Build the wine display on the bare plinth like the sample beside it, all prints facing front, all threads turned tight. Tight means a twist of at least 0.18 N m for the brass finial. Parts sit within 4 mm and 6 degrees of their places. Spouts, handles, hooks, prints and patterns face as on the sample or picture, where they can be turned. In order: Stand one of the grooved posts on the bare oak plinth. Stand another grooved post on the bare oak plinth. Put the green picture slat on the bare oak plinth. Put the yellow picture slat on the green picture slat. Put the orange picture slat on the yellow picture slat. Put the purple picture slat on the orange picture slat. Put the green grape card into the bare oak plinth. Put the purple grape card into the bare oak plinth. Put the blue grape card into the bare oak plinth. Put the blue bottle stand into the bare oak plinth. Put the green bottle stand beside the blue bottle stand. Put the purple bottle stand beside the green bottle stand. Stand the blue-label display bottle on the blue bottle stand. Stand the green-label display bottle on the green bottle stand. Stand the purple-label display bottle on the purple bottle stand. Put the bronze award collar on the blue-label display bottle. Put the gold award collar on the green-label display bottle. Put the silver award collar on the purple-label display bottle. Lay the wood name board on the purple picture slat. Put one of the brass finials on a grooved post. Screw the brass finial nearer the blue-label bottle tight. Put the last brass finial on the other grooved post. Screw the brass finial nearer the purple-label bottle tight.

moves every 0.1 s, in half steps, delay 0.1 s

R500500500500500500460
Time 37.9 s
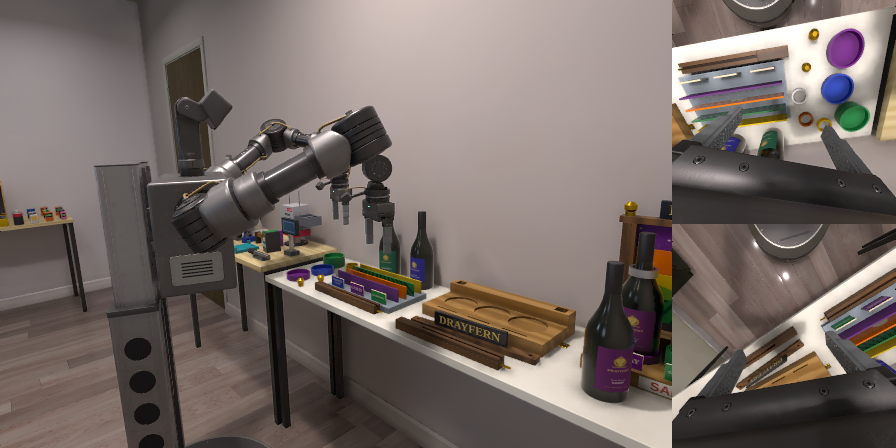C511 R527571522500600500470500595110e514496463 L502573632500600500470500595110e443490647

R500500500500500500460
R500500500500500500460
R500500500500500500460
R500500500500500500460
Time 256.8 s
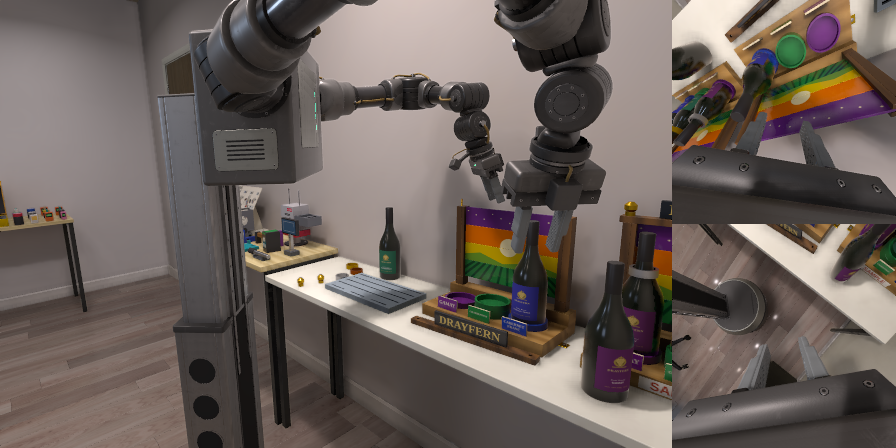C511 R572540393500594534600500499040e522450340 L608542538535594499503500600047e557462594

L425482586500518500500
L433484577500516500500
L448486558500514503500
L466492536500510503500
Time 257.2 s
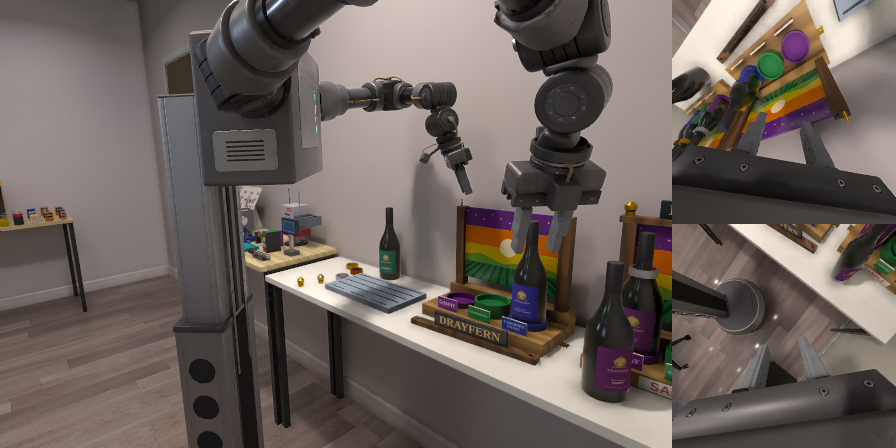C511 R571540394500594534600500499040e522450340 L593538555534594494517500599047e542461611

hold
L499500501
hold
hold
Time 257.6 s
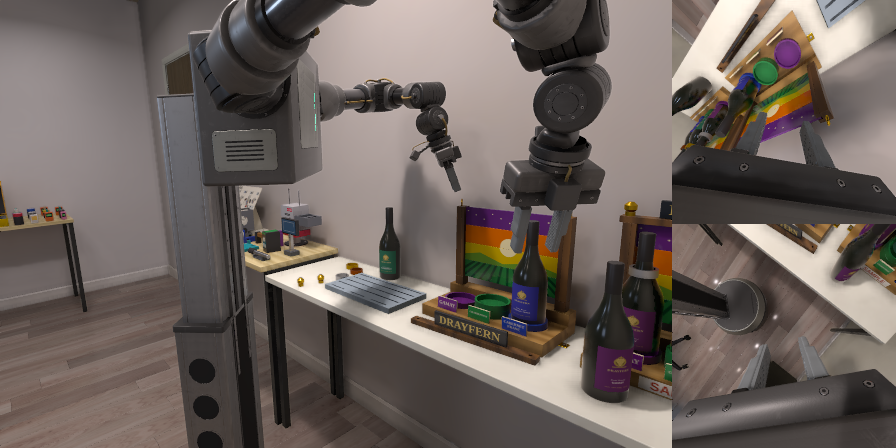C511 R572540393500594534600500499040e521450340 L591537557534594493519500598047e539462614

hold
hold
L500500503
hold
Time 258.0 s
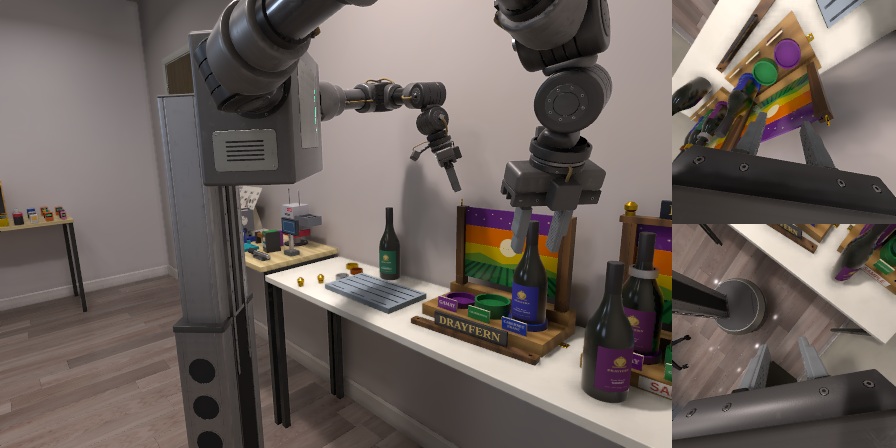C511 R571540394500594534600500499040e522450340 L591537558534594494519500598047e539462614

hold
hold
hold
B501500501
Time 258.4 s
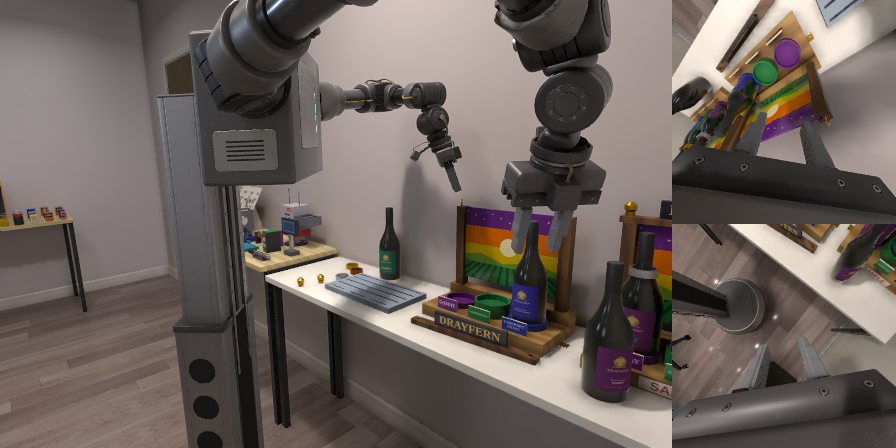C511 R572540393500594534600500499040e522450340 L591537558534594494518500598047e539462614

B510500505
B525500513
B539501521
L514508502 B546501525
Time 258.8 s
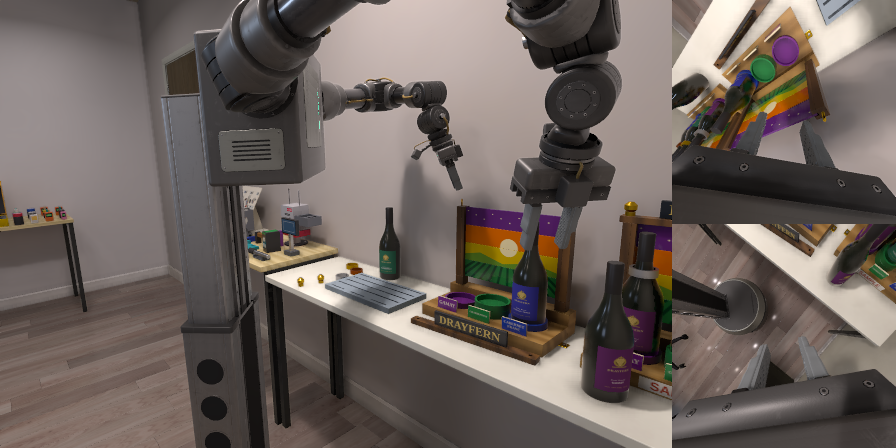C511 R581539396500594534600499503040e535450341 L595536561535594495515500599047e543462616

B543501523
B532501516
L490494499 B514500509
B502500510
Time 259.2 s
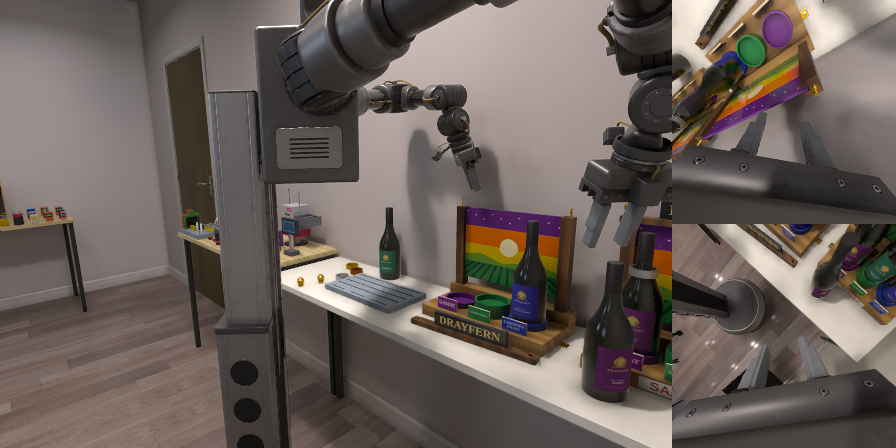C511 R605541403496594534600502508040e556450344 L610539568533594496510501600047e549462619

B498500524
R473492499 L470490499 B498500543
B497500558
R513502512 L510508510 B498500566
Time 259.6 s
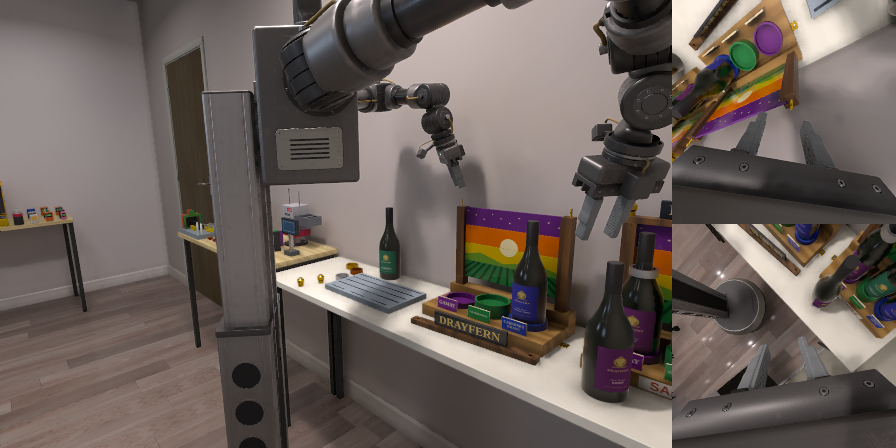C511 R606539419494594534598499521040e568450353 L589536584535594501497500600047e532462627

B499500567
L517508502 B500500562
B499500551
L487490493 B499500537
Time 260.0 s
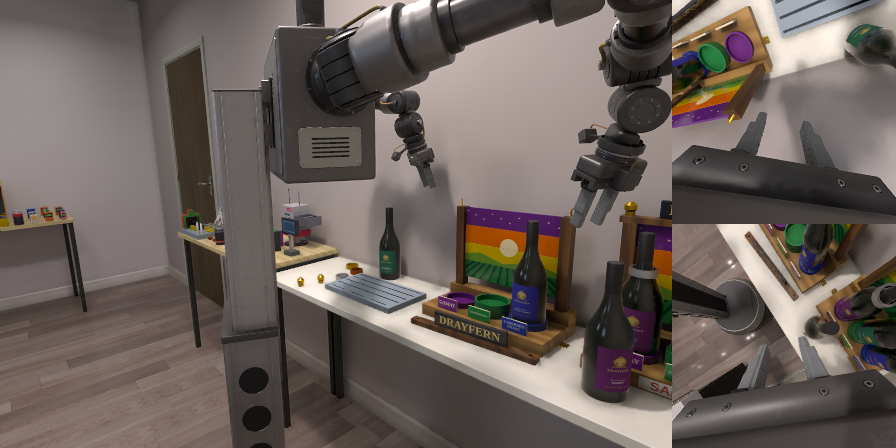C511 R618541442487594531593501536040e590450373 L575538602533594506481500598047e504462634

B499500518
R498498496 L501498496
R510506495
hold
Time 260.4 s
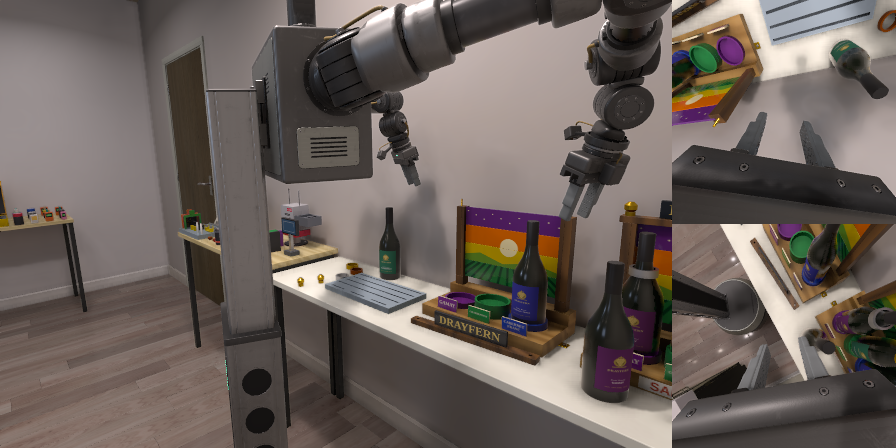C511 R617540446487594531592500539040e593450377 L569537604534594507478500597047e499462635

R501502499
L494498500
hold
hold
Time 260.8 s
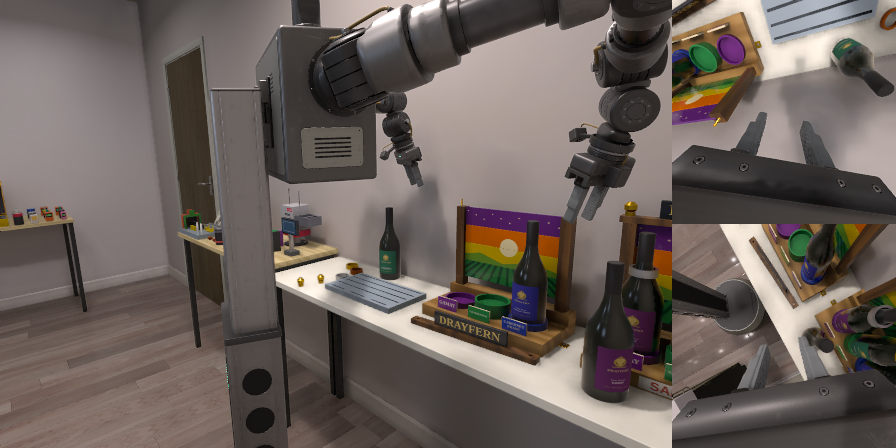C511 R617540446487594531592500539040e593450376 L569537604534594507478500598047e500462635

hold
hold
hold
L492504517500502500500
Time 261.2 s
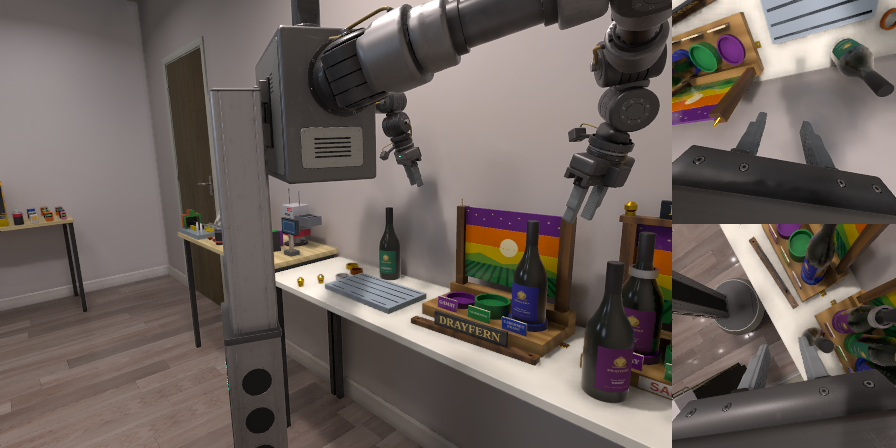C511 R617540446486594531592500539040e593450376 L570538604533594507478500598047e499462635

L481510540500506500500
L471518566500508500500
L465526583500512500500
L463528594500514500500
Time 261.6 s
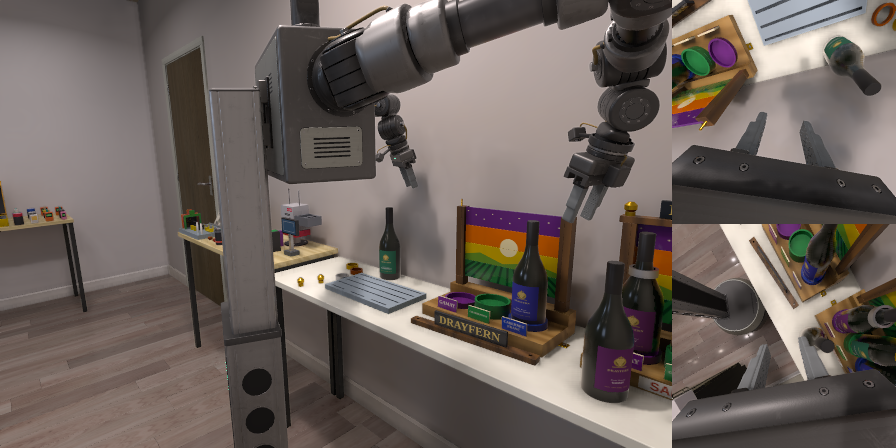C511 R617540446486594531592500539040e593450376 L564542618534594505485500599047e488466638

L462528596500514500500
L462526596501512499500
L463528592501512499500
L464530587500514500500
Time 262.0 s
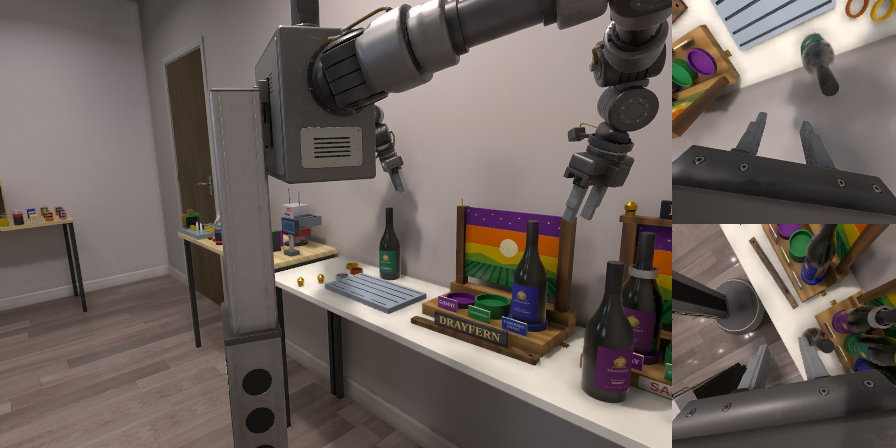C511 R617540446487594531592500539040e593450376 L557547636534594502493500600047e474470639

L467532582500512500500
L479536554501508499500
Re500500500 L489538526e497502500
L497524506
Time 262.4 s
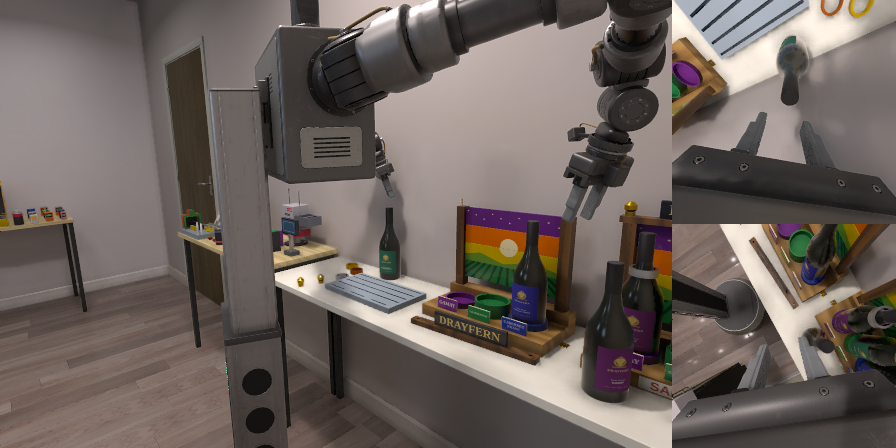C511 R617540446487594531592500539040e593450376 L552555648534594500500500600047e470472639

hold
L500500497
hold
hold
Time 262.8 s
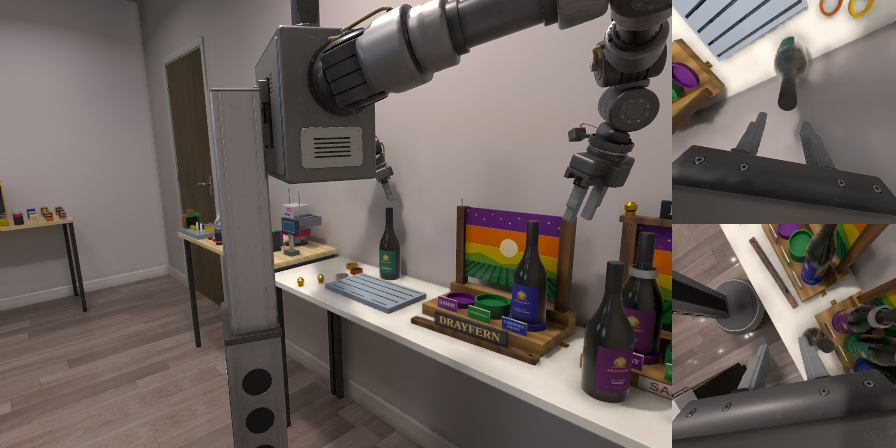C511 R617540446486594531592500539040e593450376 L553555648535594500499500600047e471471639

hold
hold
hold
hold
hold
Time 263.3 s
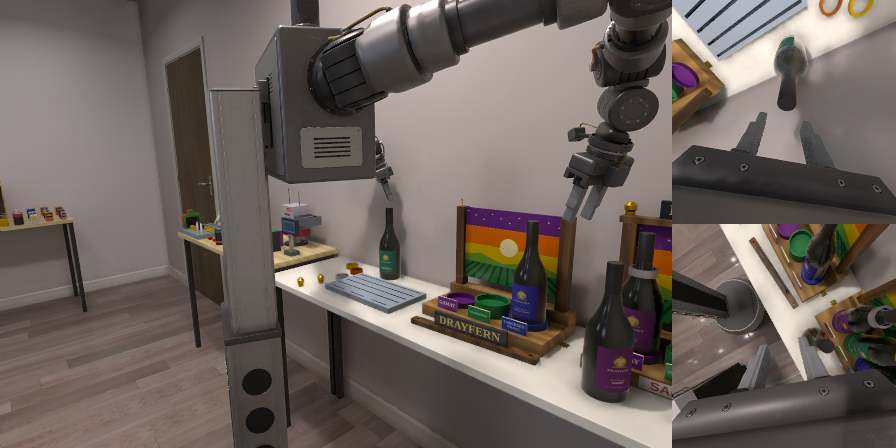C511 R617540446486594531592500539040e593450376 L553555648535594500499500600047e470471639

hold
L501500499
hold
L501498499
hold
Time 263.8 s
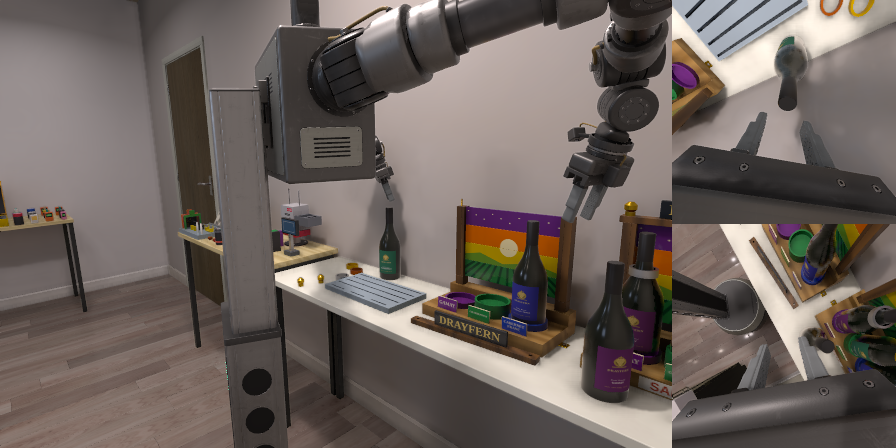C511 R617540446486594531592500539040e593450376 L553555648535594500499500600047e471471639

hold
L499516501
L499532501499500501500
L497548500
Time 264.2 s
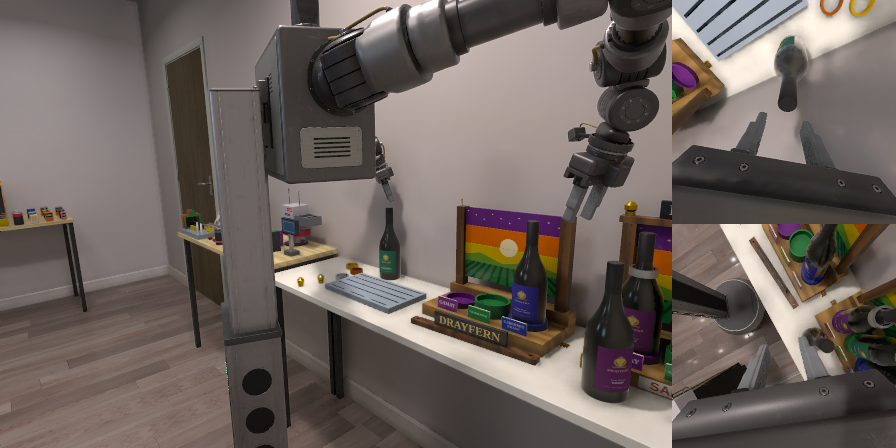C511 R617540446487594531592500539040e593450376 L552558648534594500499500600047e472472639

L500556500
L499562499
L499560499
L497548500
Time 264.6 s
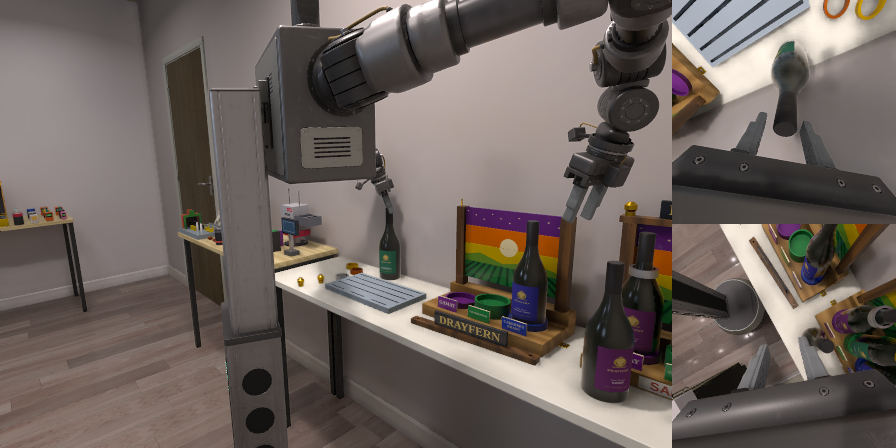C511 R617540446486594531592500539040e593450376 L553571648534594500499501600047e475476639

L499534501
L500518500
hold
hold
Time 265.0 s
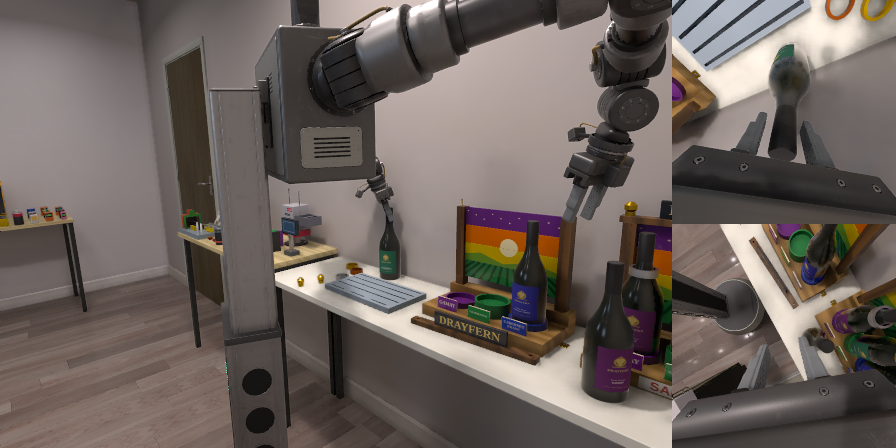C511 R617540446487594531592500539040e593450376 L552575648534594500499501600047e476478639

hold
L500498500500500500493
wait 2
L500500500500500500493
hold
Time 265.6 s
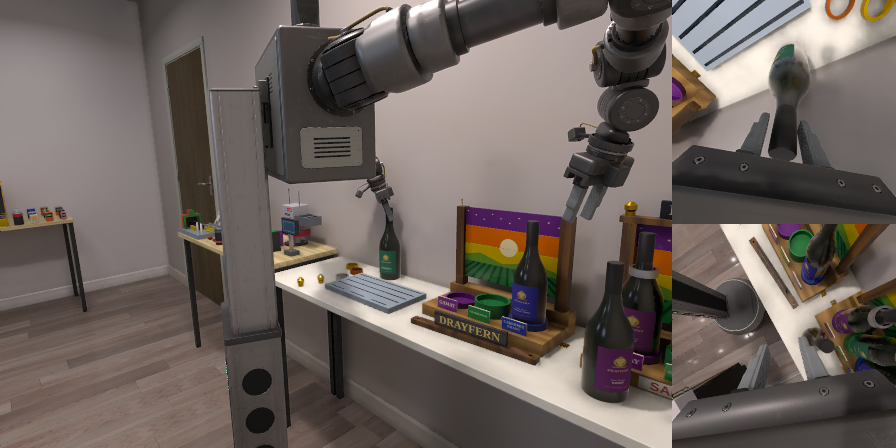C511 R617540446486594531592500539040e593450376 L553575648534594500499501600033e476478639

L500500500500500500493
hold
L499500499500500500493
hold
